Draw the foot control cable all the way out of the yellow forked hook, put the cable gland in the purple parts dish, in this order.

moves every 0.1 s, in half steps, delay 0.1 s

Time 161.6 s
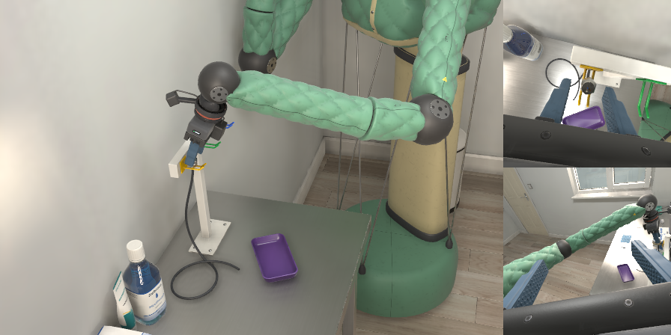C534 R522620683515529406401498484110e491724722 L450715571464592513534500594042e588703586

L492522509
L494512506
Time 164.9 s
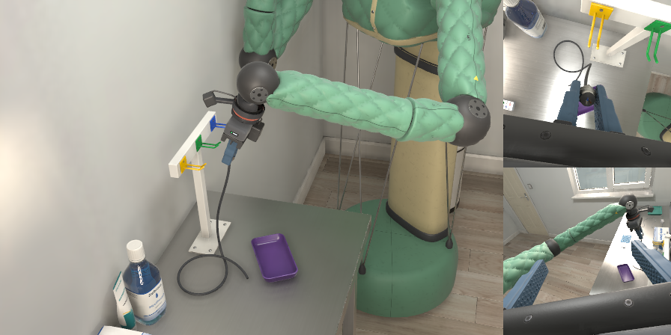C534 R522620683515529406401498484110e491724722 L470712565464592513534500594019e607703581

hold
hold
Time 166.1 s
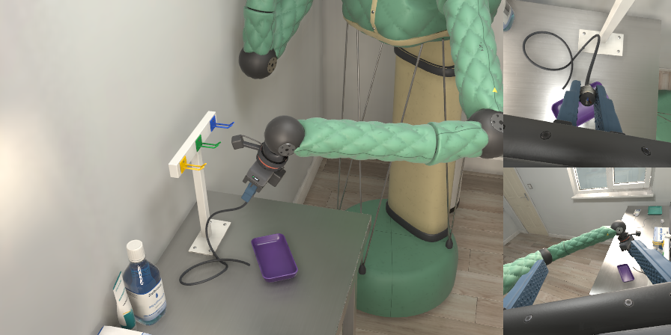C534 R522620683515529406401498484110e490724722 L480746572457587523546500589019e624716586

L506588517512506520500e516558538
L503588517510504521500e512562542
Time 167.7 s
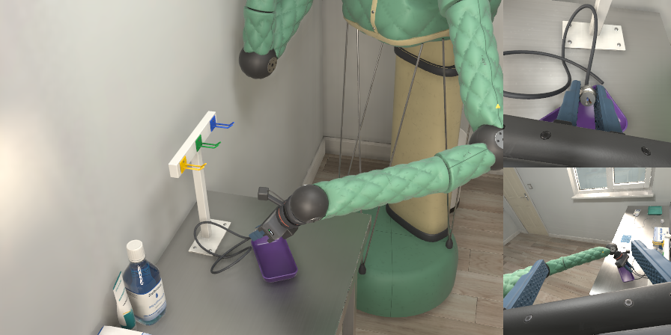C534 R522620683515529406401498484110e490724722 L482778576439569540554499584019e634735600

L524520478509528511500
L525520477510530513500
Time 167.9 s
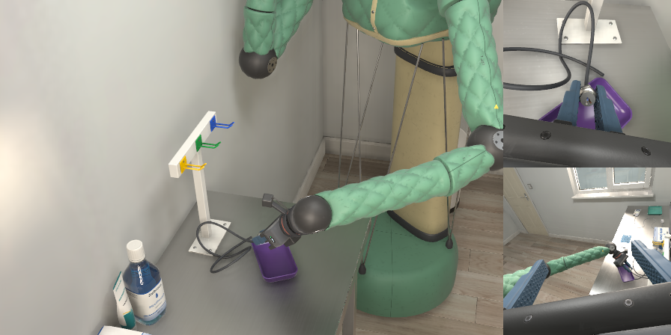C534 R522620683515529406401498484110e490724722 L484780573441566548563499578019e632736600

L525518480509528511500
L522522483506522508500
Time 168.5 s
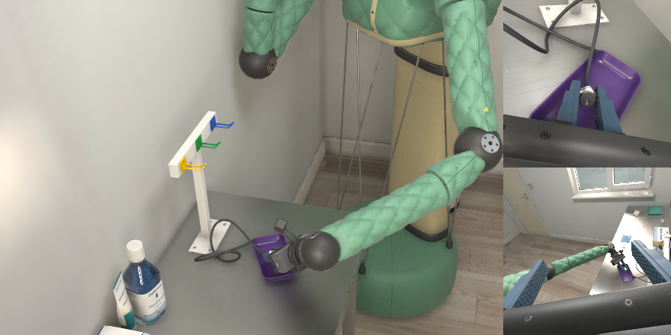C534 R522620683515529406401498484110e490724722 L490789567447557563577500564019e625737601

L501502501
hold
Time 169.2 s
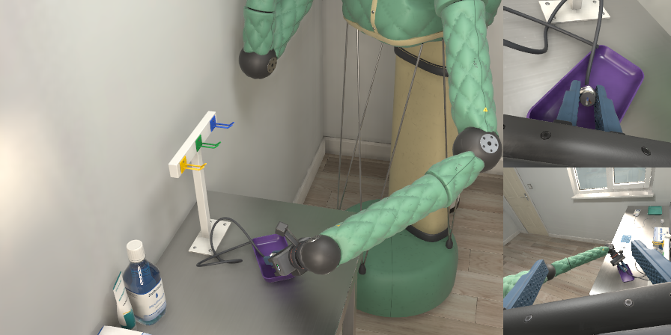C534 R522620683515529406401498484110e490724722 L490790567447557563577500564019e624738601

hold
hold
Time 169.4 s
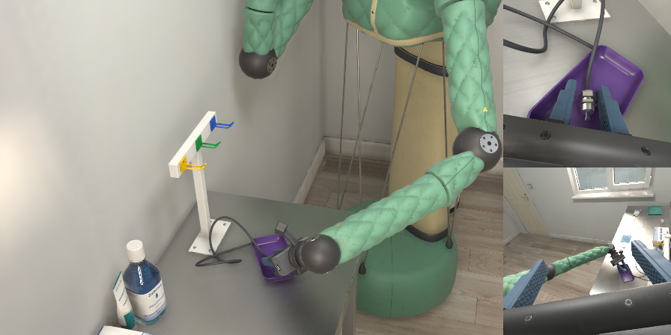C534 R522620683515529406401498484110e490724722 L490790567448558563577500564036e624737601

L503488500
L504472499
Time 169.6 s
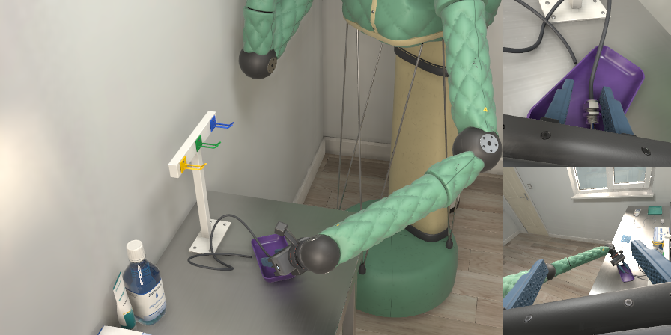C534 R522620683515529406401498484110e490724722 L490790567448558563577500564036e624737601

L508454494499498499500
L511444488494494494500
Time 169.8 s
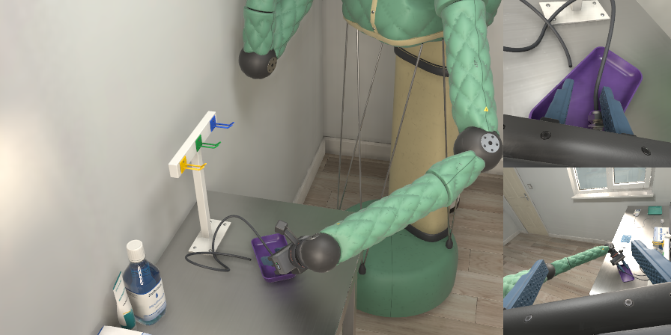C534 R522620683515529406401498484110e490724722 L490788567448558563577500564036e625737601

L514442486490490487534e512476481
L515446484484486482500
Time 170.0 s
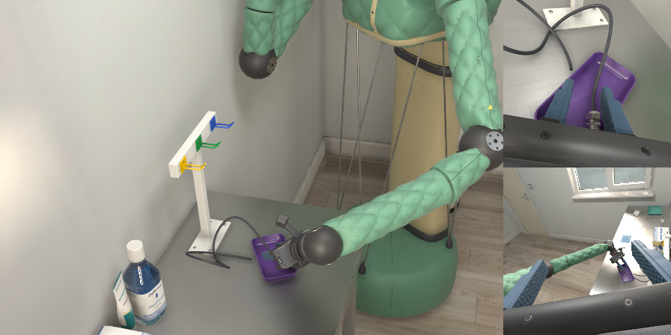C534 R522620683515529406401498484110e490724722 L492782565447560561575500566036e628734599

L515454481481482479500
L515456481481482479500
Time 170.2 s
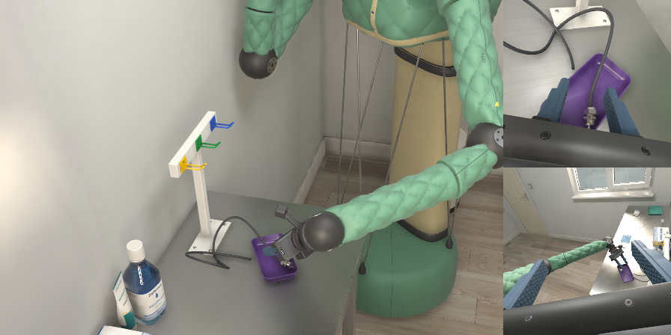C534 R522620683515529406401498484110e490724722 L493777563449567554572498570057e632731596

L517454480481482479500
L517456480480482478500
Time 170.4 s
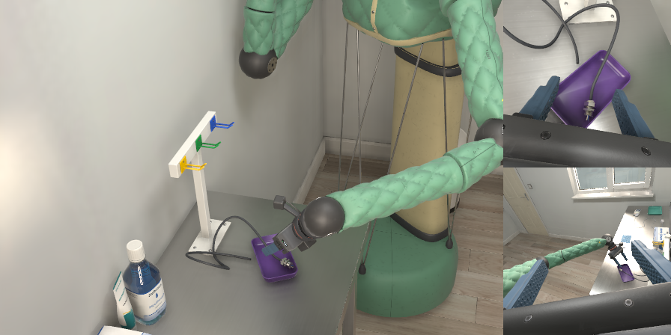C534 R522620683515529406401498484110e490724722 L495772561451574546566498575070e635726593

L517456480481482479500
L517458483483484481500
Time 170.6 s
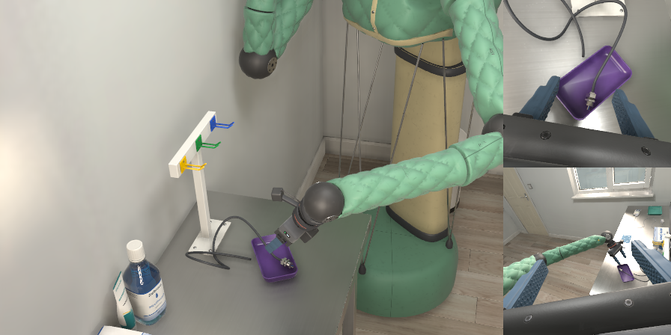C534 R522620683515529406401498484110e490724722 L496768559455581537561498579070e638721590

L515464487484486482500
L510472490488490486500
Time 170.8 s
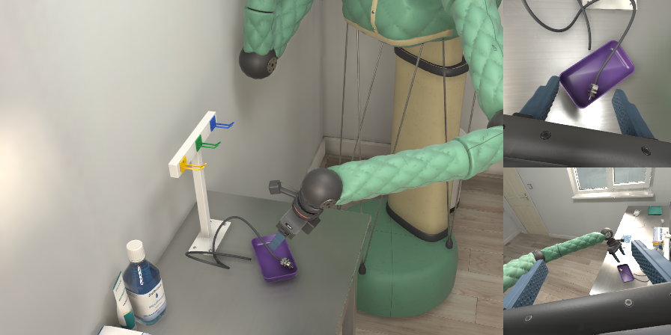C534 R522620683515529406401498484110e490724722 L498764556459587528556499583070e639717587

L506480494494492492500
L504490499
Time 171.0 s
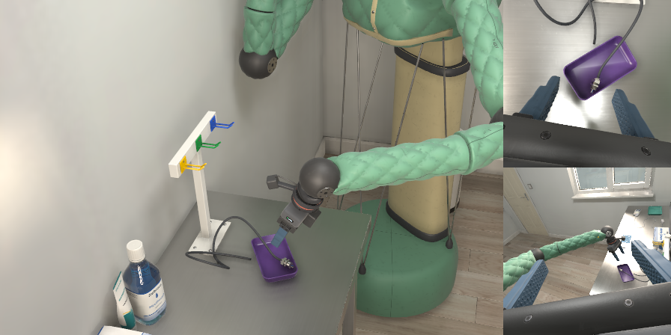C534 R522620683515529406401498484110e490724722 L499761555463590523552500585070e639714586

L503494503499500499500
hold
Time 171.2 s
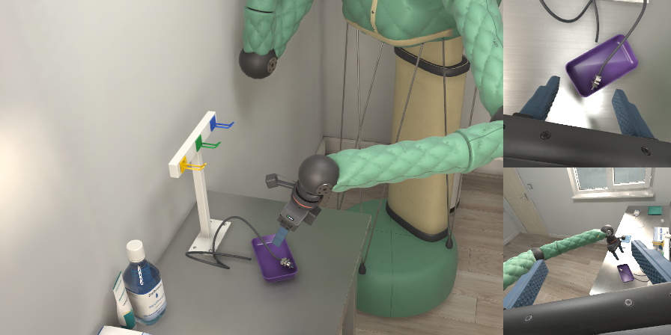C534 R522620683515529406401498484110e490724722 L500760554464591521550500586070e639713585

hold
hold
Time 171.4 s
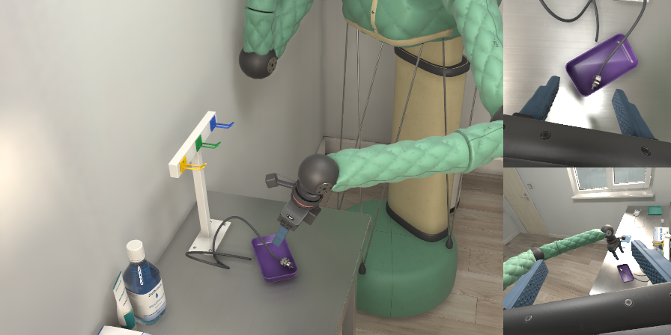C534 R522620683515529406401498484110e490724722 L500760554464591521551500586070e639713585

hold
hold
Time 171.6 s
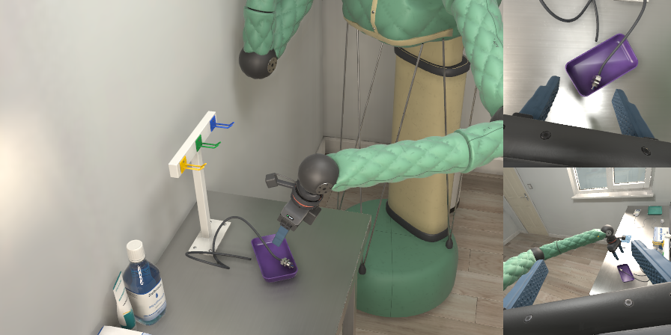C534 R522620683515529406401498484110e490724722 L500760554464591521551500586070e639713585

hold
hold
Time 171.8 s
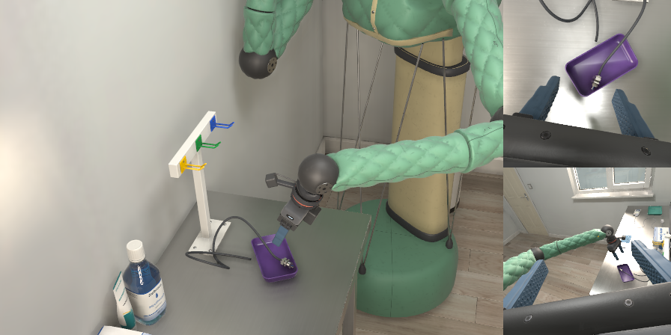C534 R522620683515529406401498484110e490724722 L500760555464591521551500586070e639713585

hold
hold
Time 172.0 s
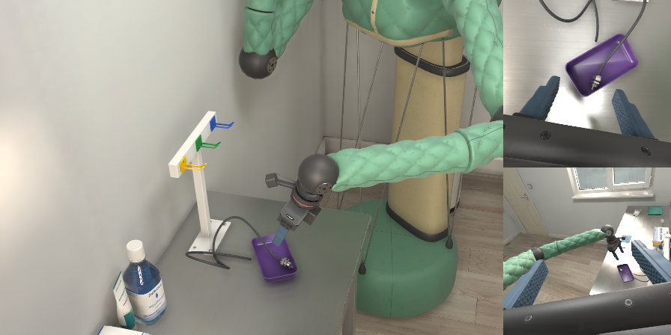C534 R522620683515529406401498484110e490724722 L500760554464591521551500586070e639713585

done
